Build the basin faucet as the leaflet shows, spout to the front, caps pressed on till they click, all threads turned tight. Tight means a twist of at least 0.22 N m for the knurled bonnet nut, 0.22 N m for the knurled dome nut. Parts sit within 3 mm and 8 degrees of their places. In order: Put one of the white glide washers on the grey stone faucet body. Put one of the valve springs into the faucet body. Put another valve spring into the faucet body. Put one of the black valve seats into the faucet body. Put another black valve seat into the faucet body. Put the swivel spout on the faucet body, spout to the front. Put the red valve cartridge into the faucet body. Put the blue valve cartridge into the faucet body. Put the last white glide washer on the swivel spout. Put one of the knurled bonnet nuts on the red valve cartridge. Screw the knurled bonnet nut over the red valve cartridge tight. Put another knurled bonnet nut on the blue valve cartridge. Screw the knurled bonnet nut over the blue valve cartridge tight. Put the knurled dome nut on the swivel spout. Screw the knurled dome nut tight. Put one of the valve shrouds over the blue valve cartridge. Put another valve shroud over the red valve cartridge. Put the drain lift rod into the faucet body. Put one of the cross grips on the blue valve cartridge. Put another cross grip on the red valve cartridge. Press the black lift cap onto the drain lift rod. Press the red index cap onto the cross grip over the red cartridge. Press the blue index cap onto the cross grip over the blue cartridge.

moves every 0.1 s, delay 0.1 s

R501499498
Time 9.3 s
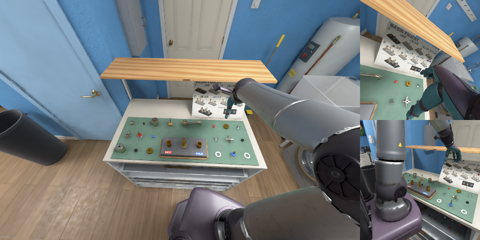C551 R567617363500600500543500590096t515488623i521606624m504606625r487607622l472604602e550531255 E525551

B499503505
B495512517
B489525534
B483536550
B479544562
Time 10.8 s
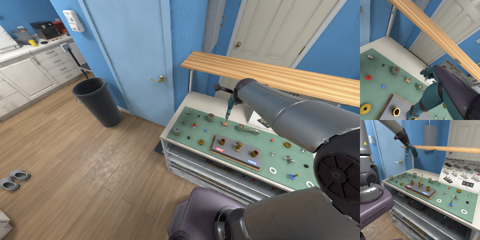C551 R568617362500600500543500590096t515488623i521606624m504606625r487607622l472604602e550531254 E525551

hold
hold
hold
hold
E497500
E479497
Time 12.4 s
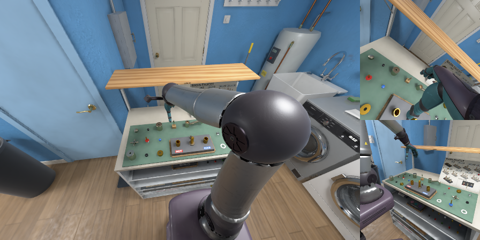C546 R486618377500600500488500599096t515488623i521606624m504606625r487607622l472604602e529533276 E493546

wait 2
R502499499
R508498499
R521495499499501499500
R538492499498501499500
R555488497497502499500
R568484494
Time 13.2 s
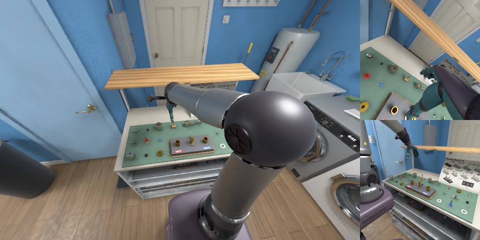C546 R491617376501600499488501599096t515488623i521606624m504606625r487607622l472604602e530533275 E493546

R575482489498501500500
R578480485
R574480481500499501500
R567480480501499501500
R556482480502499501500e499501472
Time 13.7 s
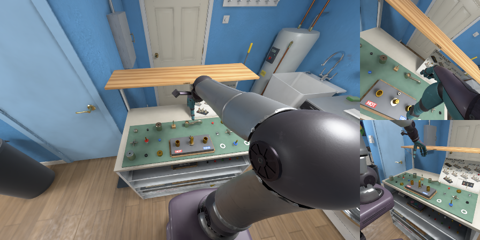C546 R520611372501600496489504599096t515488623i521606624m504606625r487607622l472604602e535532263 E493546

R543485483503499500500e496501477
R530490487503499500500e495501484
R516494493
R507497497
hold
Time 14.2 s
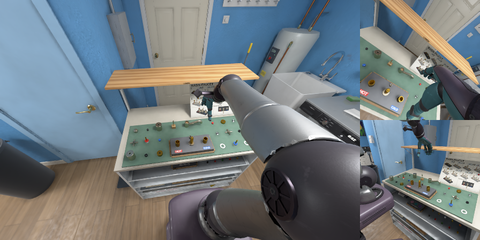C546 R537605366500600500488500599096t515488623i521606624m504606625r487607622l472604602e534532254 E493546

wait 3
R501500499
hold
hold
R501499499
Rm500498500
R501499499i498500500m500481499r500489501l500498501
Ri496500500m500456485r500458494l502476507
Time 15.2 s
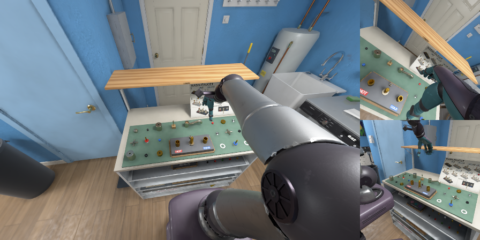C546 R537605366500600500488500599096t515488623i521606624m504605625r487606622l472604602e534532254 E493546

Ri495500500m502445462r502437467l506446496
Rm502460457r503450448l507439468
Ri498500500m502483470r502478457l505462455
Rl501489465
Rm500499494l500500486
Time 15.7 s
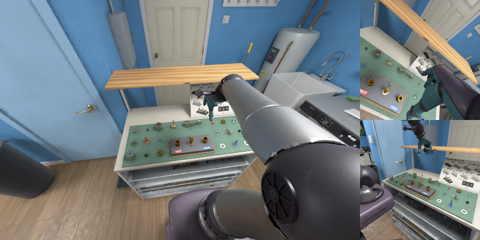C546 R537605366500600500488500599071t515488623i516605624m506544580r490540572l479537570e534532254 E493546

Rm500500495r500500498l501500496
R501501499r500500498l501500498
R501505499r500500498e500506500
R501512499r500500498e500512500
R501519499l500501499e500520500
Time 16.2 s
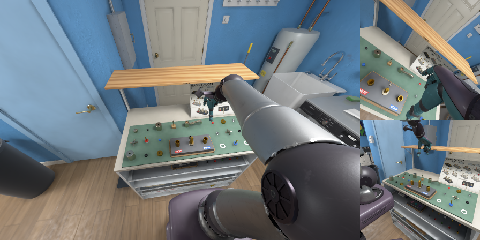C546 R537605366500600500488500599072t515488623i515606624m506544574r490539568l479538561e534532254 E493546

R501524499e500524501
R500530500r500501499e500526502
R500531500l500501499e500527502
R500531500e500527502
R501529499e500527501
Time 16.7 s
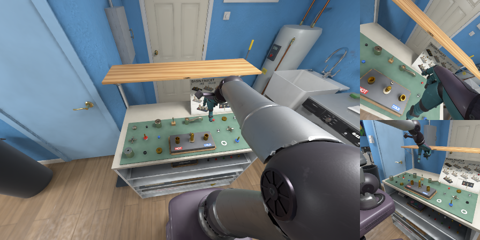C546 R537606366500600500488500599072t515488623i515606624m506544574r490540567l479539560e534531254 E493546

R501526499e500527500
R501526499e500527500
R501525499e500527500
R501526499e500527500
R501527499e500527500
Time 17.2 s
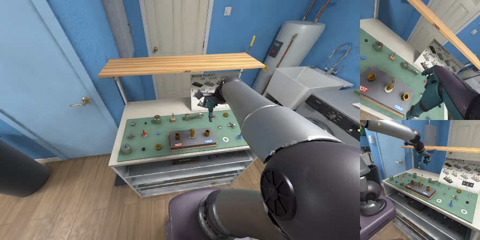C546 R537607366500600500488500599072t515488623i515606624m506544574r490540566l479539559e534531254 E493546

R501526499e500527500
R500526500e500527500
R500526500e500527500
R500526500e500527500
R501527499e500527500
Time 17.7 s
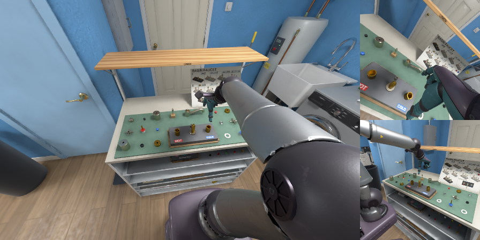C546 R537607366500600500488500599072t515488623i515606624m506544574r490540566l479539559e534531254 E493546

R501526499e500527500
R501526499e500527500
R501526499e500527500
R501525499e500527500
R501521499e500527499
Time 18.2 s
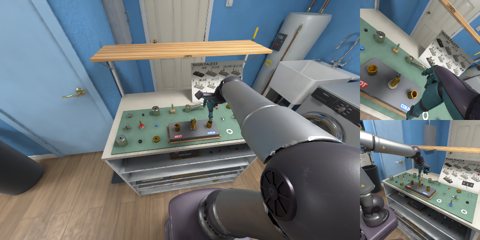C546 R537606366500600500488500599072t515488623i515606624m506544574r490540566l479539559e534531254 E493546

R500515500e500523499
R500508500
hold
hold
hold
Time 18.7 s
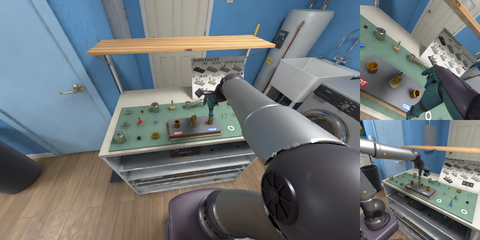C546 R537604366500600500488500599072t515488623i515606624m506544574r490540566l479539559e534532254 E493546

R507500500500501500500t500510502i500490502
R515499500500502500500t500512501i500489501
R529500501500504500500t500513501i500487500
R542503502500507500500t500509497i500489492
R554510503500509500500t500510492i500487485
R561518503500510500500t500513483i500489484
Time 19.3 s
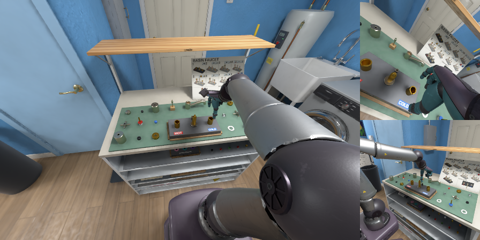C546 R545605366500600500492500600048t515503624i515588623m506544574r490540566l479539559e534532255 E493546

R563527503500510500500i500497492
R561535503500510500500t500503491i501499496
R556543502500510500500t499500500i500499499
R550548502500509500500t500504501i501494498m500500498r500500498l500500499
R539550501500507500500t500501499i500499500m501500500r500500499l500499500
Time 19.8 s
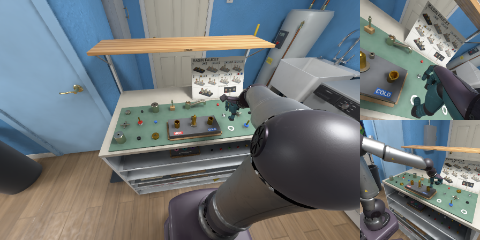C546 R569616368499600500506500600031t516515608i516578608m506544574r490540566l479539559e536532266 E493546

R528548500500505499500i500501500m500500501
R516540500m500500501r500500501l501500501
R508529499
R503517499
hold
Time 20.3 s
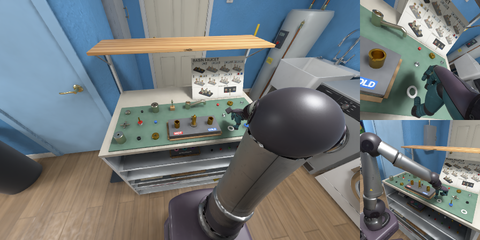C546 R580634368500600499512501599029t516516607i516578607m506544574r490540566l479539560e541533279 E493546

hold
hold
hold
R500506499
R499513499
R499520499
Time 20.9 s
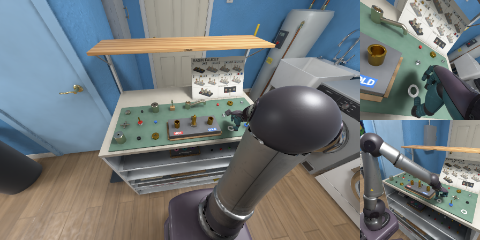C546 R581636368500600500512500599030t516516607i516578607m506544574r490540566l479539560e541534280 E493546

R499522499
R500520499
R500515499
hold
hold
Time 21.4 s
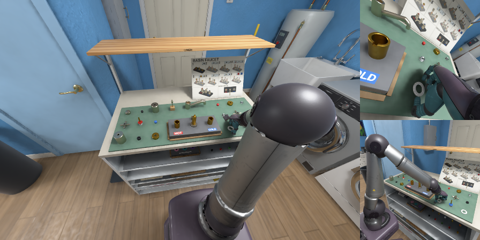C546 R580644368500600500512500599030t516516607i516578607m506544574r490540566l479539560e545535284 E493546

R500501499
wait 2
Rt501503499i501495500
Rt501505499
Ri500495500
Rt500504500i500495501
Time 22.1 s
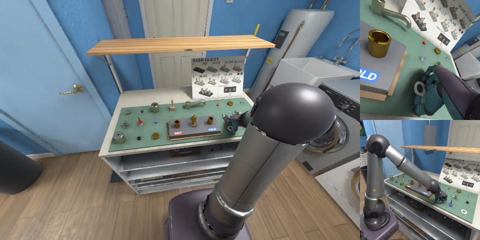C546 R580645368500600500513500599024t516519606i517574607m506544574r490540566l479539560e545535285 E493546

Rt500503500
Ri500496500
Rt500498500i500499500
Rt500500499i500498499m500500498r500500499l500500499
R500500499t500502499i500497499m500500497r500500497l500500497
R500496499i500496499m500500497
R500491499t500503500m500500497r500500497l501500497
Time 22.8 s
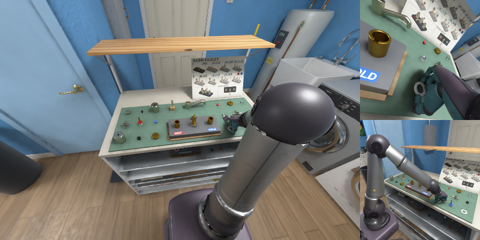C546 R580645368500600500512500599020t516521606i517569607m506544573r490540565l479539559e545535285 E493546

R499483500m500500497r500500497l501501498
R496476499t500503499i500495499m500500497l501501498
R487466499i501495499m500500497r500500497l500500498
R478457499500499500500
R464453500500498501500m500500497r500501498l500500498
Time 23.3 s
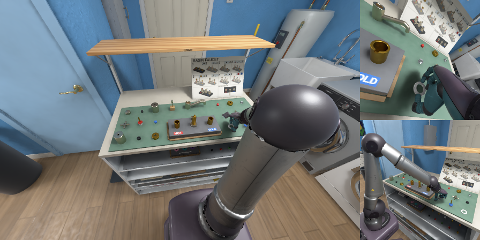C546 R579638368500600500512500599019t517522607i517570608m506544568r490540561l479540555e542534280 E493546

R454453500500498501500
R445458500500497500500
R440463500500497500500m500501499r500501499l500501499
R436470500500497500500
R433476500500497500500
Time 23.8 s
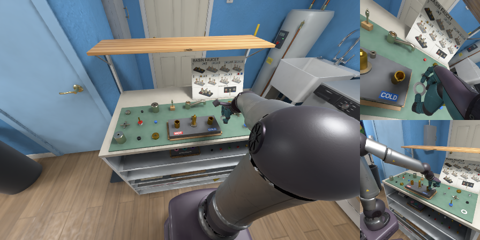C546 R560620369500600500509500600019t517523607i517570608m506544565r490541559l479540553e535532265 E493546

R432483500500497500500
R431489500500496501500
R436496500
R445503500500497501500
R462509500
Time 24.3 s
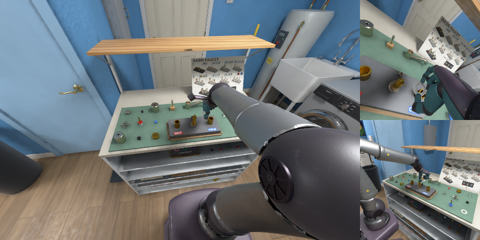C546 R533613369500600500504500600019t517523607i517570608m506545564r490542558l478541552e535532258 E493546

R478512500
R491510499
R497506499
hold
hold
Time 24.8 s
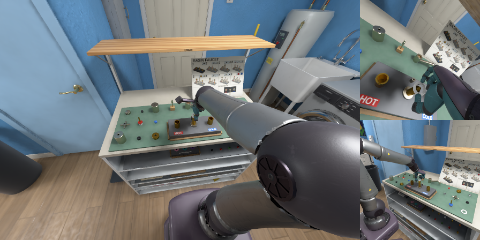C546 R522617369500600500503500600019t517523607i517570608m506545564r490542558l478541552e535532260 E493546

hold
R501501500
R501503501
R501505501
R501505500
R501505500
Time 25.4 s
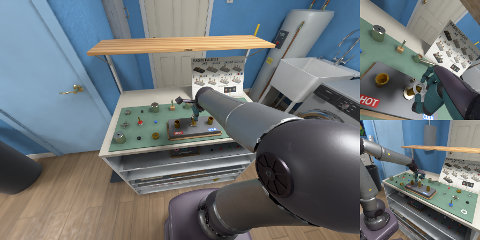C546 R522618370500600500503500600019t517523607i517570608m506545564r490542558l478541552e535532261 E493546

R501505499
hold
hold
hold
hold
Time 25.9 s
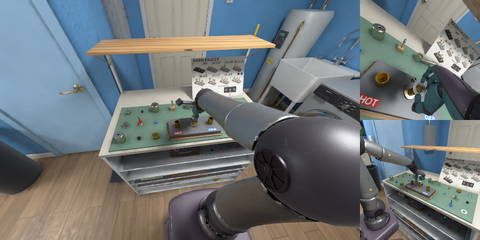C546 R522620369500600500503500600019t517523607i517570608m506545564r490542558l478541552e535532262 E493546

R501503500
R501506500
R501509500
R500509499
hold
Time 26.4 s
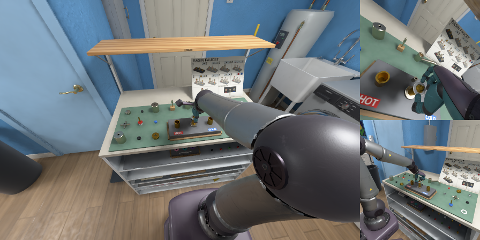C546 R522622370500600500503500600019t517523607i517570608m506545564r490542558l478541552e535532263 E493546

hold
hold
R501500500
hold
R501500500
Rt500501499i500497499
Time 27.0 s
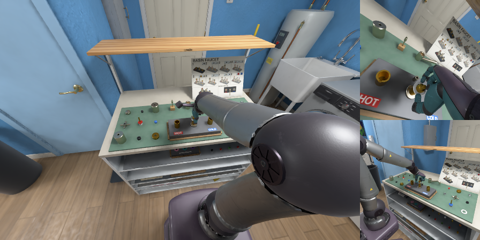C546 R522623370500600500503500600019t517523607i517570608m506545564r490542558l478541552e535532264 E493546

Rt499500500i500500501
Rt500498500i500502500
Rt499495500i500505500
Rt499493500i499508499m500499502r500500502l500500502
Rt500496500m500499505r500499504
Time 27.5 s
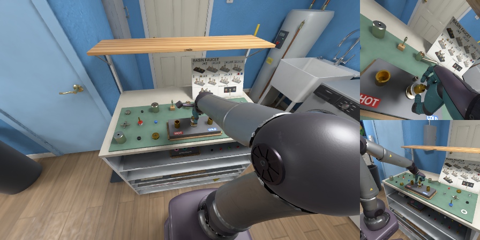C546 R522623370500600500503500600023t516520607i517572608m506545564r490542558l478541552e535532264 E493546

Rt500498500m500498505r500499504l500498505
Rm500498506r500499505
Rm500499506r500499504l500500503
Rr500500502l501500502
Rm500501506r500500502
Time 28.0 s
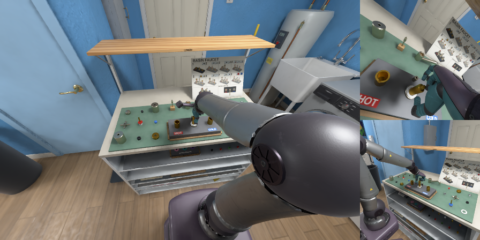C546 R522623370499600500503500600028t516516607i516578608m506542570r490540564l478539557e535532264 E493546

Rm500502505
R502497500m500503505l500500501
R506493502
R516489507m500501501
R528487513m500499497
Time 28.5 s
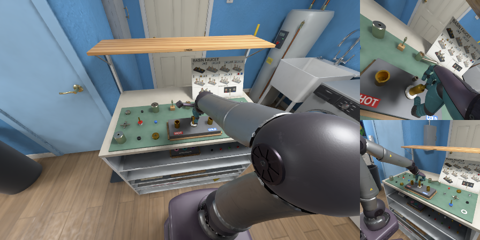C546 R523623370500600500503500600030t516516607i516578608m506545578r490540566l479539559e535532264 E493546

R541489520m500499496
R552492525m500499497
R559498528
R562502530
R563508530
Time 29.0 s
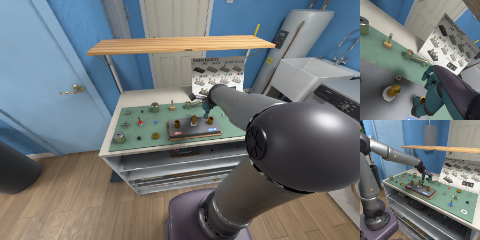C546 R539619378499600500503500600029t516516607i516578608m506544575r490540566l479539559e536532270 E493546

R563513530501501499500
R561519529
R559524528
R552529525
R543532520
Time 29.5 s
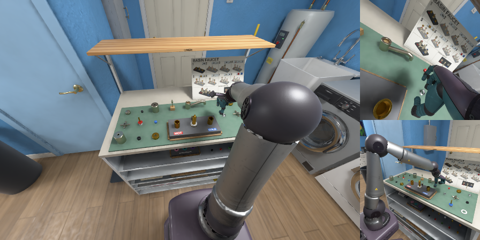C546 R564625390500600500503500600029t516516607i516578608m506544574r490540566l479539559e542535287 E493546

R531531514
R519527508
R510519504
hold
hold
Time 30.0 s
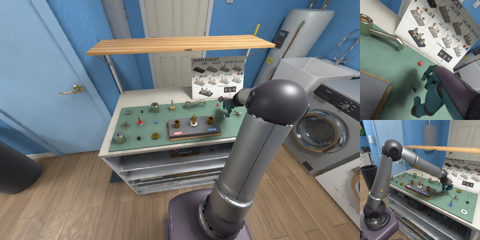C546 R577637396500600500503500600029t516516607i516578608m506544574r490540566l479539559e550540298 E493546

hold
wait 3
R499499499
hold
hold
hold
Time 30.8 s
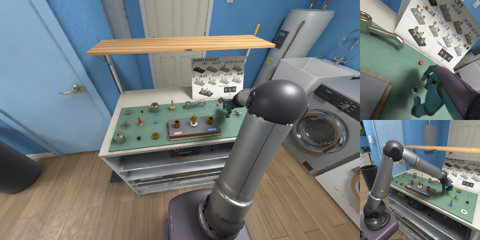C546 R577638397500600500504500600029t516516607i516578608m506544574r490540566l479539559e551541298 E493546

R500503499t500505500i500495500
R500507499
R500510499i501495500
R500510499t501502500i500499500
R500509499t500501499i500498499m500500499r500500499l500500499
R500508499t501502499i500498500m500500499l500500501
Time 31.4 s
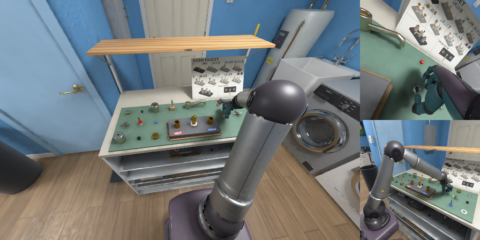C546 R577640397500600500504500600022t516521607i517573608m506544574r490540566l479539559e552541299 E493546

Rt500499500i500498500l501500500
Rt500501500m500500501l500500501
Rr500500501
R500500499
hold
hold
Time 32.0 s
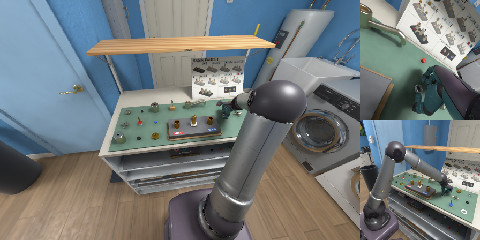C546 R577643397500600500504500600019t516523606i517571607m506544575r491540566l478539560e552542300 E493546

Rt501504500i501495500
hold
Rt501504500i501495500
Ri500495500
Rt500502500
Rt500502500i500495500
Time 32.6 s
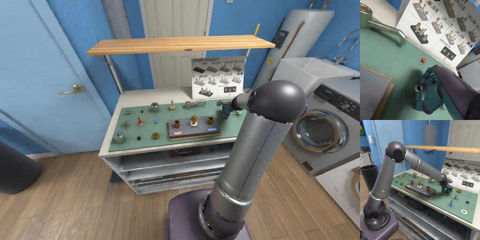C546 R577643397500600500504500600011t517528606i518564607m506544575r490540566l478539560e552542300 E493546

Rt500503500i500495500
Rt500504500
Rt500501499i500499499m500500499r500500499
Rt501503498i501497498m500500497r500500497l501500498
R500498499l501500497
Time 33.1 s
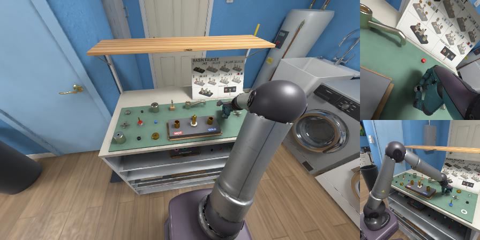C546 R577642397500600500504500600008t517529607i518561608m506544574r491540566l478539560e552542300 E493546

R500494499t501504498i501495498m500500497r500500497
R498487499t500503498m500500497r500500497l500500497
R496480498499500500500m500500497
R488473495498500500500m500500497r499500497l500500498
R477466490497499500500m500500497r499500497l500501498
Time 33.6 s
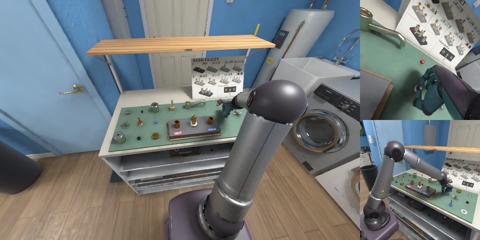C546 R576639396500600500504500600007t518531607i518562608m506544569r491540561l479539556e551541299 E493546

R463463485495499501500
R452462481494498501500m500500497r500501498l500501498
R445465478493498500500
R441468477492497500500
R439471476492497500500t499503498m500501499r500502499l500501499
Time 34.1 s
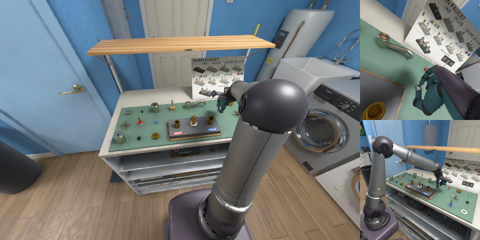C546 R561625391500600494502506600007t518531607i518562608m506544565r490541558l478541553e541536289 E493546

R438473476492497500500
R438476475492497500500
R437478474491497500500
R436483474491497500500
R435488474491497500500
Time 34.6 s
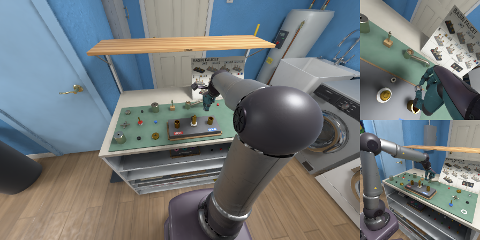C546 R536615381500598482498518598007t518531607i518562608m506545564r490542557l478542552e535533278 E493546

R435497474491497500500
R435505474491497500500
R439513476492497500500
R447519479493497499500
R460522484495498500500
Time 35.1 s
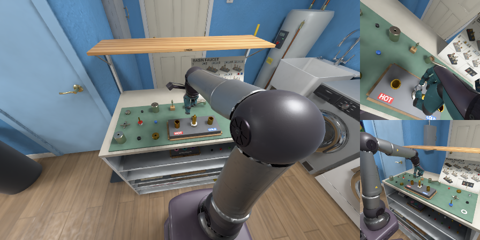C546 R509614370502596470494530595007t518531607i518562608m506545564r490542557l478542552e532533276 E493546

R474521489
R487516493
R495509496499500500500
hold
hold
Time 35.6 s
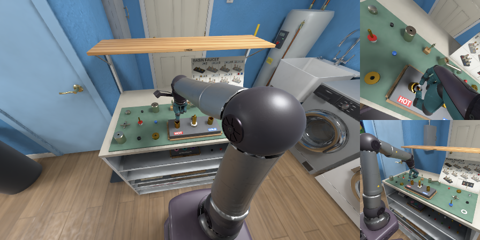C546 R498621366503594466492534594007t518531607i518562608m506545564r490542557l478542552e530533279 E493546

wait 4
R502499500
hold
hold
hold
R502502499
R502504499
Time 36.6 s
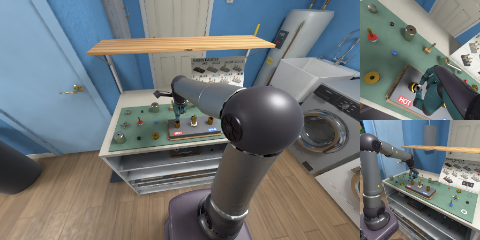C546 R498622366503594466492535594007t518531607i518562608m506545564r490542557l478542552e530533280 E493546

R502505499
R502505499501500500500
R501503501503500501500
R501502502507500501500
R501500501513500501500
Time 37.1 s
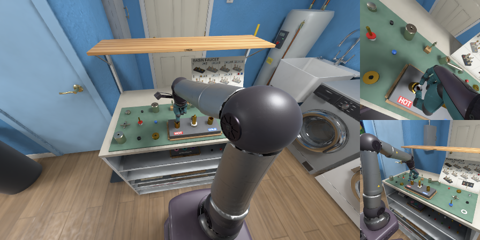C546 R498624366503594466492534594007t518531607i518562608m506545564r490542557l478542552e530533280 E493546

R501500498519500501500
R502500496521500502500
R502502496520500502500
R502503496516500502500
R501504496512500501500
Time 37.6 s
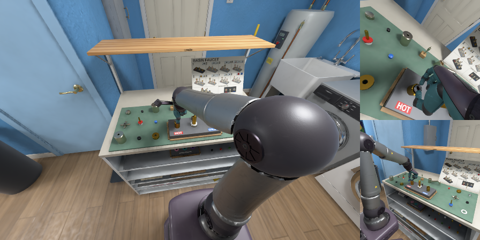C546 R498624367501599489492511599007t518530607i518561608m506545564r490542557l478542552e532532271 E493546

R500503497507500501500
hold
hold
hold
hold
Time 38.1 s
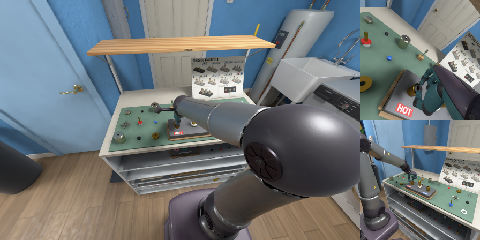C546 R498625366500600500492500600007t518530607i518561608m506545564r490542557l478542552e534532267 E493546

Rt499501499i500497499
Rt501500500i500499500
Rt500498500i500502500
Rt500495501i500505500
Rt499492500i499510500m500499503r500500502l500500501
Ri499508499m500499505l501499504
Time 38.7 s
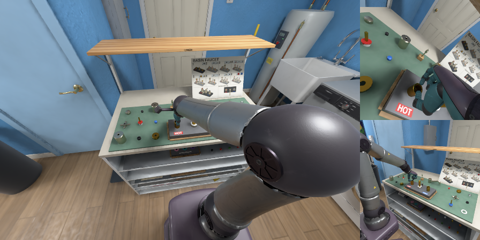C546 R498625366500600500492500600011t518528607i518563608m506545564r490542557l478542552e534532267 E493546

Rt499497499m500500506r500497504l500499503
Rm500500506r500497504l501498505
Rm500500505r500498504l501498503
Rl501499503
R501499500r500500502l500500502
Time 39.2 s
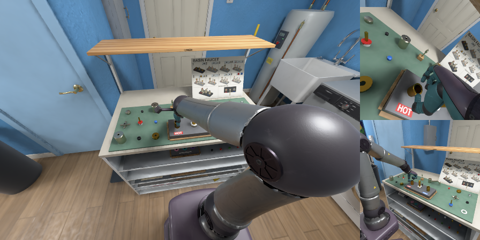C546 R498625366500600500492500600020t517522606i517571608m506544572r490539563l479539558e534532267 E493546

Rm500500501r500500502
R503495500
R505489501r500501501
R512481505r500501501
R523475511500501500500
R537473519
